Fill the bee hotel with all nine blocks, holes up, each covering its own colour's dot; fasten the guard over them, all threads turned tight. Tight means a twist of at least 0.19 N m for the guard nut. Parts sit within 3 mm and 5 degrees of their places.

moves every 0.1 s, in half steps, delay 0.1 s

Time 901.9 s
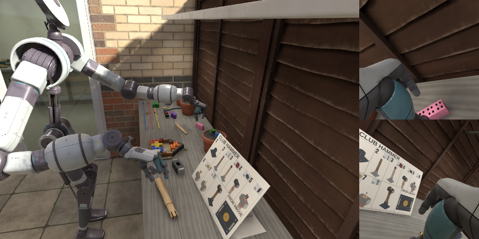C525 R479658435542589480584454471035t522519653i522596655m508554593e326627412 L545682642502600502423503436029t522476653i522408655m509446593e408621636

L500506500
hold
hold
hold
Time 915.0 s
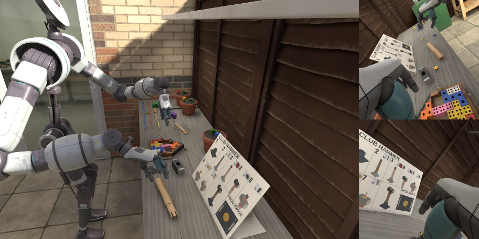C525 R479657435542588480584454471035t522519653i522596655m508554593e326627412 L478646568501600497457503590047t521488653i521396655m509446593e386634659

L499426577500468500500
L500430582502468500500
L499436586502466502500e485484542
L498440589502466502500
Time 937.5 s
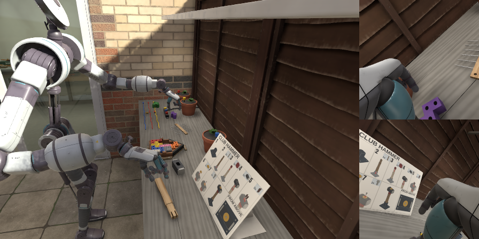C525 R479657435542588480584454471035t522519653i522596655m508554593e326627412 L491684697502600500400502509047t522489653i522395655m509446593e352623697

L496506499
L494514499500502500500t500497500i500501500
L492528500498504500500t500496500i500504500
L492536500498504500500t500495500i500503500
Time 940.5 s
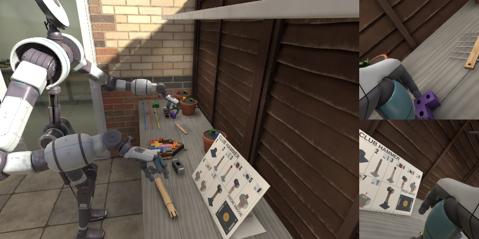C525 R479657435542588480584454471035t522519653i522596655m508554593e326627412 L490694696502600499401502511030t522481653i523415655m509445584e351626695

L500502500m500500496
L500492500
L500478500
L500454500m500499498
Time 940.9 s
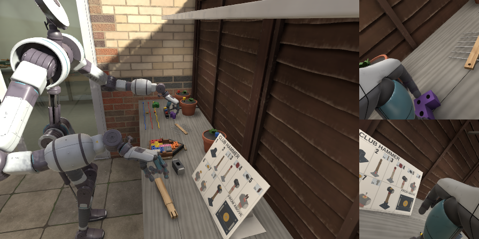C525 R479657435542588480584454471035t522519653i522596655m508554593e326627412 L490693696502600499401502511030t522481653i523415655m509445580e351626695

L498436498
L502422480501498496500
L506422460501496494500
L511434437502494490500e491498504
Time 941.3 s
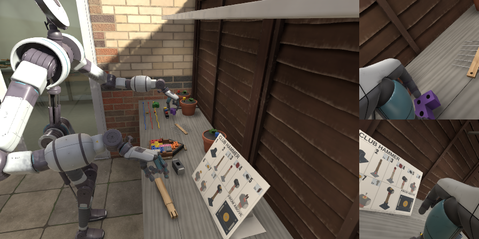C525 R479657435542588480584454471035t522519653i522596655m508554593e326627412 L490679694504600500401504510031t522481653i523415655m509444578e349623698

L514450419502492488500
L515470405503492486500
L516484401503492486500
L516494401503492486500
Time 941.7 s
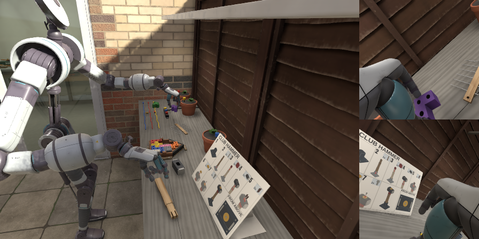C525 R479657435542588480584454471035t522519653i522596655m508554593e326627412 L493670677512599502401512505031t522481653i523415655m509444578e348627695

L517498404503492486500
L514502413502492488500
L512504423500492490500
L510502439500494492500
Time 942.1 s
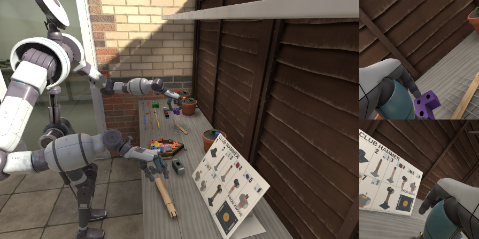C525 R479657435542588480584454471035t522519653i522596655m508554593e326627412 L497669659521598505402521499031t522481653i523415655m509444578e350636685

L508504451501498494500
L507502467
L504502480
L502502490
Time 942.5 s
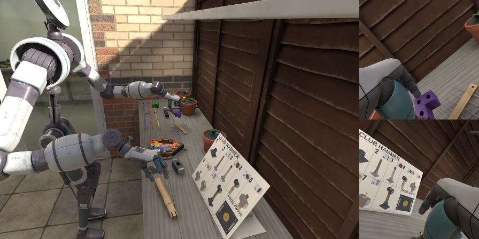C525 R479657435542588480584454471035t522519653i522596655m508554593e326627412 L498670650524597506403524497031t522481653i523415655m509444578e351640680

hold
hold
hold
B498498500
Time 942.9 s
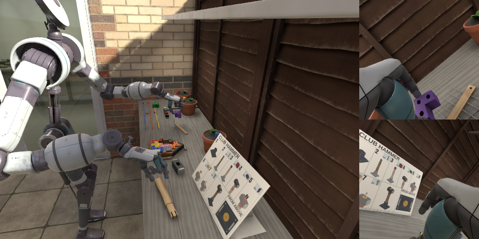C525 R479657435542588480584454471035t522519653i522596655m508554593e326627412 L498670649524597506403525497031t522481653i523415655m509444578e352640680

B493493500
B485485500
B478478500
L495492493 B471472499
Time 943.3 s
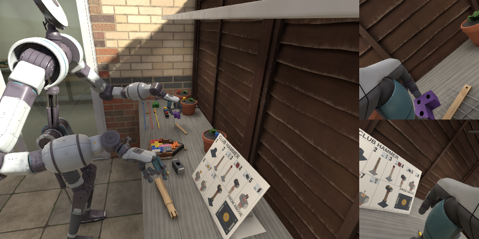C525 R476657430542588479584454471035t522519653i522596655m508554593e322627406 L495671644524597505403524497031t522481653i523415655m509444578e348640674

B467467499
B465465500
B466466500
L502500500500498500500 B468469500
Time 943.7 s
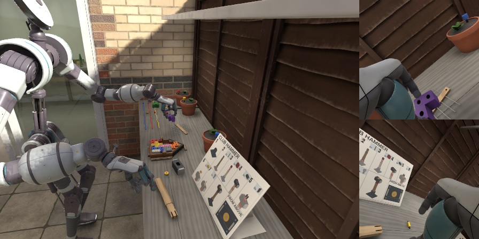C525 R464657413542588480584454471035t522519653i522596655m508554593e311627390 L484670627524597506403525498031t522481653i523415655m509444578e337640658

B472472500
B478478500
B485485500
hold
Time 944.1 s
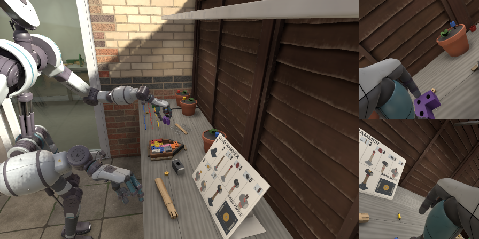C525 R456657401542588480584453471035t522519653i522596655m508554593e303627379 L476669615525597506403525497031t522481653i523415655m509444578e330640646

L503506507
hold
hold
hold
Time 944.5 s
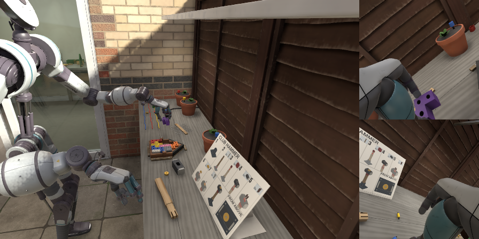C525 R457657402542588479584454471035t522519653i522596655m508554593e304627379 L477670616524597505403524497031t522481653i523415655m509444578e329640646

hold
hold
hold
hold
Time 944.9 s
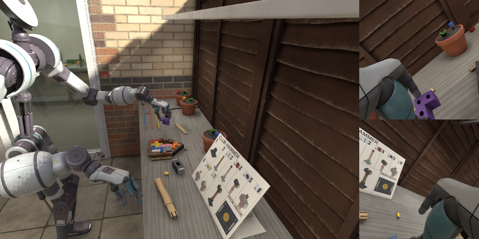C525 R457657401542588480584454471035t522519653i522596655m508554593e303627379 L476670615524597506403525497031t522481653i523415655m509444578e329640646

L502498490
L503496476500500502500
L507496455497498505500
L514498442496494511500
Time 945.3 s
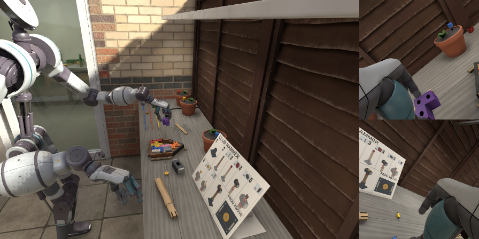C525 R457657401542588480584454471035t522519653i522596655m508554593e303627379 L477669611523597505403523496031t522481653i523415655m509444578e331641644

L519500424495492515500
L521500415494492519500
L522500409494492519500
L522500409494492517500
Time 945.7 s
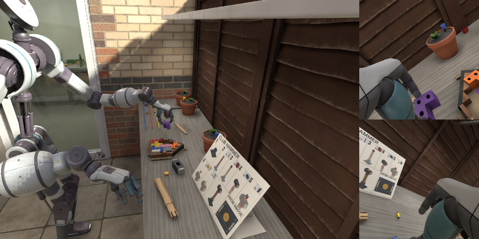C525 R457657401542588479584454471035t522519653i522596655m508554593e303627379 L480669594511599502401511490031t522481653i523415655m509444578e344643632

L521506406496492511500t502486498
L520512410498492508500e547504438
L516520420499492506500
L515524434501492504500
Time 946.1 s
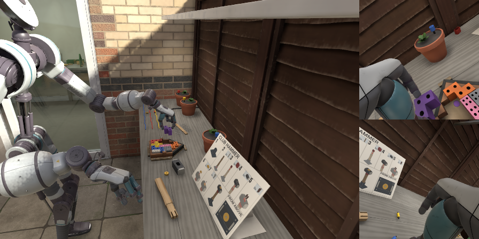C525 R457657401542588480584454471035t522519653i522596655m508554593e303627379 L484672576504600500401504484030t522481653i523415655m509444578e354644619

L510528451
L507528465500498502500
L504524482
L502518492
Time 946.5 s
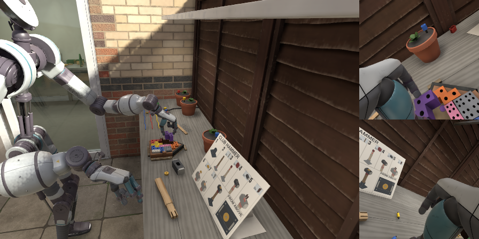C525 R457657401542588480584454471035t522519653i522596655m508554593e303627379 L486677568502600500402502482030t522481653i523415655m509444578e356646612

L500510500
hold
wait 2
L502502500500498500500
L504504503
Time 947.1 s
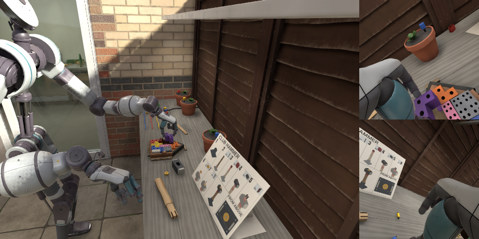C525 R457657401542588480584454471035t522519653i522596655m508554593e303627379 L486679568502600500402502482030t522481653i523415655m509444578e356646611

L505506503502496500500
L505506503
L504506501
L500506502
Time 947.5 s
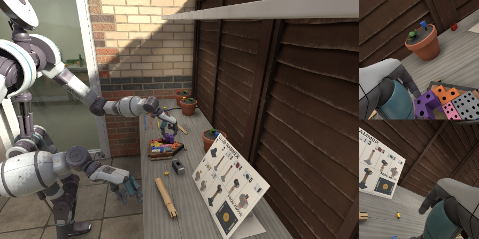C525 R457657401542588480584454471035t522519653i522596655m508554593e303627379 L487680569502600501402502480030t522481653i523415655m509444578e357646610

L500504500
L500504500
L500504500
L500506500
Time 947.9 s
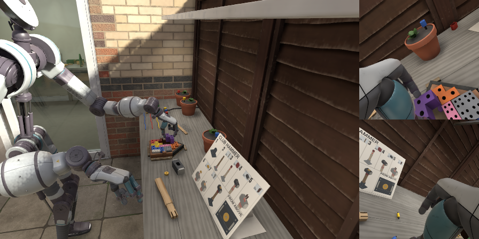C525 R457657401542588480584454471035t522519653i522596655m508554593e303627379 L487681569502600501402502480030t522481653i523415655m509444578e356646610

L500508500
L500510500
L500510500
L500508500
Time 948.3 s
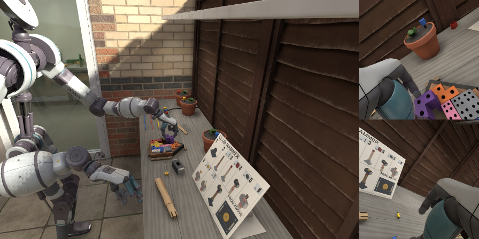C525 R457657401542588480584454471035t522519653i522596655m508554593e303627379 L487683569502600501402502480030t522481653i523415655m509444578e356646610

L500506500
hold
L500504500
L500504500
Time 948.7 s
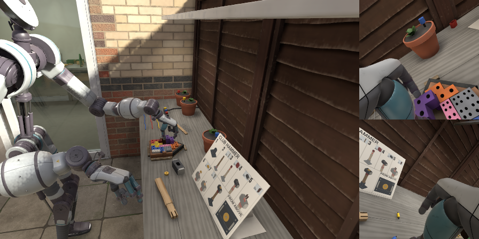C525 R457657401542588480584454471035t522519653i522596655m508554593e303627379 L487684569502600501402502480030t522481653i523415655m509444578e356647610

L500508500
L500510500
L500512500t500487498
L500512500
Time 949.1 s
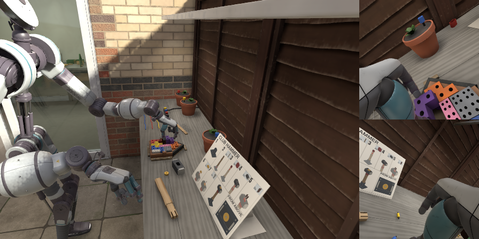C525 R457657401542588480584454471035t522519653i522596655m508554593e303627379 L487686569502600501402502480030t522481653i523415655m509444578e355647610

L502512500
L502512502
L500512502
L500512500500502500500
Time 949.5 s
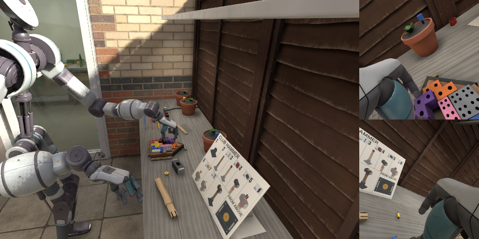C525 R457657401542588480584454471035t522519653i522596655m508554593e303627379 L487688569502600501402502480031t522481653i523415655m509444578e355647609

L500508500
L500506500
L500504500
L500504500
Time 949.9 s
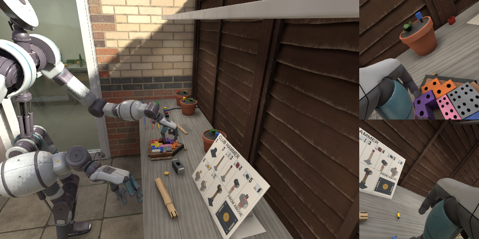C525 R457657401542588480584454471035t522519653i522596655m508554593e303627379 L487690569502600501402502480031t522481653i523415655m509444578e355648609

hold
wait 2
Lt500493500i501506499
Lt499500500i500501500
Lt500501500i500499500
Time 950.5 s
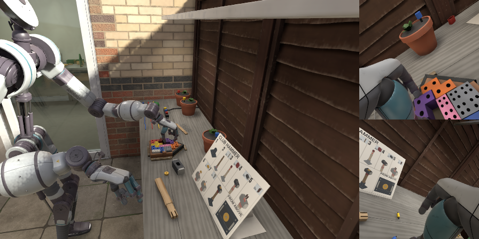C525 R457657401542588480584454471035t522519653i522596655m508554593e303627379 L487690569502600501402502480031t522481653i523415655m509444578e355648609

hold
Lt500501500i500499500
hold
Lt500504500i499495500m500500501
Lt500502500i499492500m500501506
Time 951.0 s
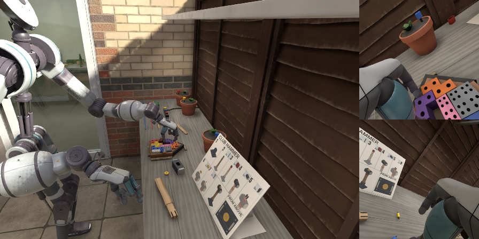C525 R457657401542588480584454471035t522519653i522596655m508554593e303627379 L487690569502600501402502480034t522483653i523413655m509444578e355648609

Lt500501500i499492500m500502509
Lt500498500m500502509
Lt500497500m500500507
Lt500496500m500499505
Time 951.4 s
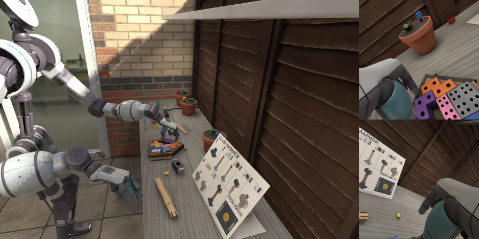C525 R457657401542588480584454471035t522519653i522596655m508554593e303627379 L487690569502600501402502480038t522484653i521404655m509447588e355648609

hold
hold
L500498500m499500501
L500488500t500498500
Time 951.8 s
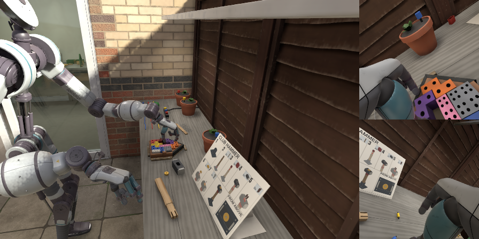C525 R457657401542588480584454471035t522519653i522596655m508554593e303627379 L487690569502600501402502480036t522482653i521404655m509446592e355648609

L500474500t499500500i500498500m500500501
L498450502t500505500i500494500e509488514
L490432508t500509500i500491500
L467426530502498498500t500511500i500490500
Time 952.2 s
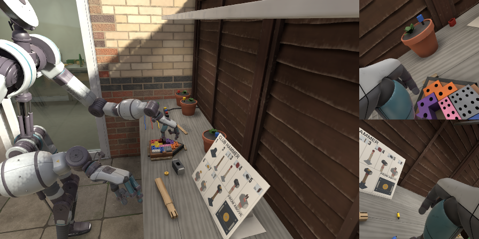C525 R457657401542588480584454471035t522519653i522596655m508554593e303627379 L487683569502600501402502480040t521483653i521400655m509446593e356646612

L445434552503494496500t500511500i500490500
L427448571504492493500t500511500i500490500
L423460578504490489500t500510500i500491500
L420478584507488487500t500506500e410512570
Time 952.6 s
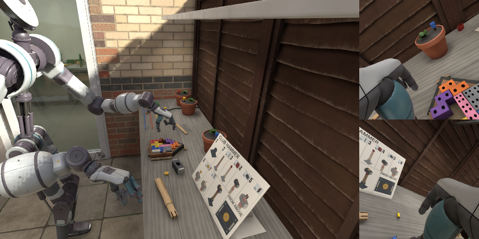C525 R457657401542588480584454471035t522519653i522596655m508554593e303627379 L476670580506600503403507477061t521497653i521386655m509446593e344648623

L421486586507488483500
L423492589508486481500
L427498591508486481500
L429502592508486479500
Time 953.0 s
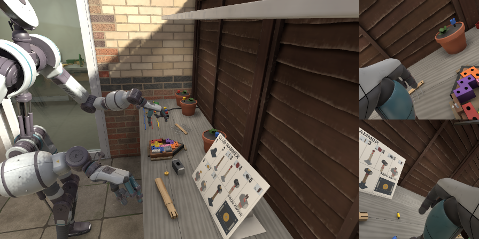C525 R457657401542588480584454471035t522519653i522596655m508554593e303627379 L460667598518598509407520468067t521502653i521382655m509446593e323650635

L432504594509486477500e388494551
L436504597508486479500
L439502600508486479500
L443502601506488481500
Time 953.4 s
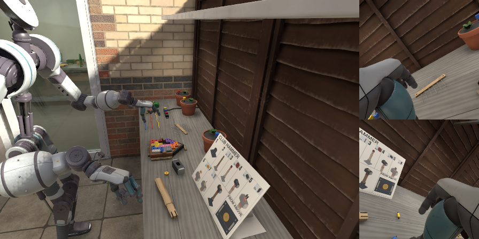C525 R457657401542588480584454471035t522519653i522596655m508554593e303627378 L447667618532593516415535461067t521502653i521382655m509446593e300648645

L447504603504488480500e404478532
L452502607501488484500e414474530
L456504609501486486500e425472526
L463502611500486490500e438472524
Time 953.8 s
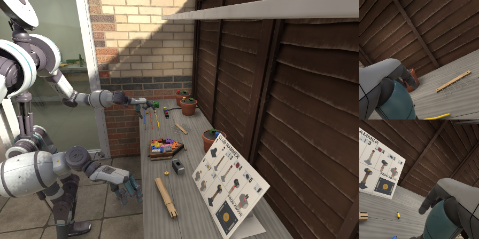C525 R457657401542588480584454471035t522519653i522596655m508554593e303627379 L437667639541589521424546455067t521502653i521382655m509446593e282643651

L467502612498486491500e450470525
L471502613495488497500
L475500613494488499500
L483498615493486503500e486460538
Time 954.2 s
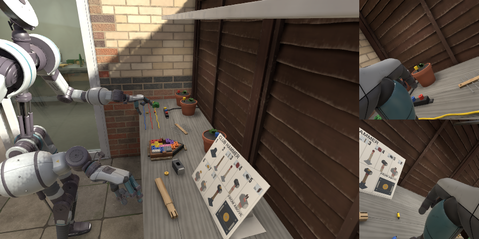C525 R457657401542588480584454471035t522519653i522596655m508554593e303627379 L431667662544587522430548447067t521502653i521382655m509446593e274636657

L487500616491486506500
L492496619490486510500
L497498618487486514500
L503496617487486516500e531444551
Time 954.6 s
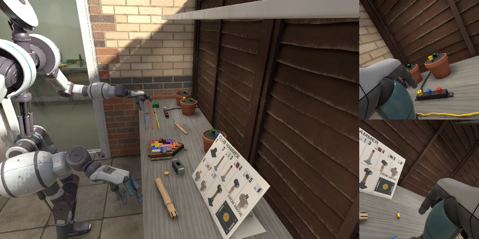C525 R457657401542588480584454471035t522519653i522596655m508554593e303627379 L428668686537591520433541438067t521502653i521382655m509446593e275627666

L505496617487486516500e539442551
L509496616486486518500
L514496615486486520500
L520498614488486520500
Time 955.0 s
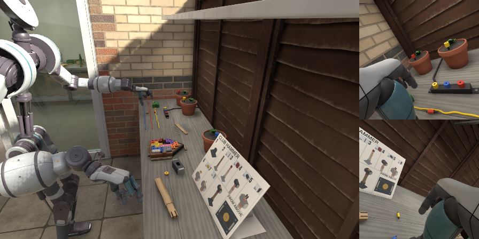C525 R457657401542588480584454471035t522519653i522596655m508554593e303627379 L429668710525596513436526428067t521502653i521382655m509446593e285616675

L521500617488486518500
L524506613488486518500
L527512611491486516500
L529522608493488515500
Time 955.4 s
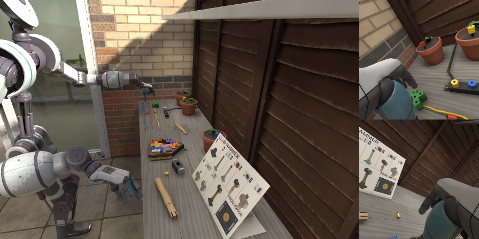C525 R457657401542588479584454471035t522519653i522596655m508554593e303627379 L433668733511599505441511420067t521502653i521382655m509446593e303613677

L532530604495490513500
L531538590498492510500
L526544573499494506500
L519546549
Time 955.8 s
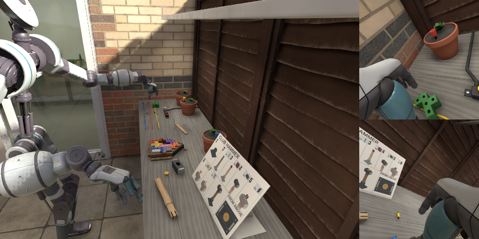C525 R457657401542588479584454471035t522519653i522596655m508554593e303627379 L439675753502600501445502416067t521502653i521382655m509446593e326611673

L514542533502498500500
L507534516504498501500
L503526505
L502514500
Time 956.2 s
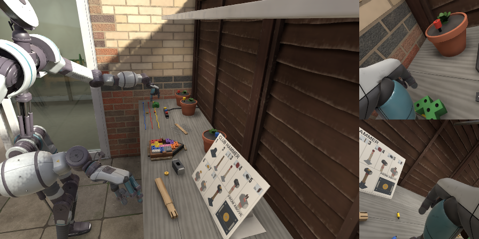C525 R457657401542588480584454471035t522519653i522596655m508554593e303627379 L441682759501600500447501415067t521502653i521382655m509446593e334610670

hold
hold
hold
hold
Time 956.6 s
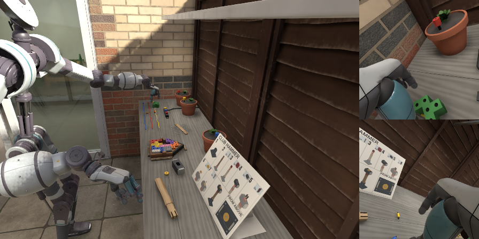C525 R457657401542588480584454471035t522519653i522596655m508554593e303627379 L441683759501600502447502415067t521502653i521382655m509446593e334610670

hold
L500508500500502500500
L498516502t500498500
L497530504500504500500t500496500i500503500
L499538506500506500500t500496500
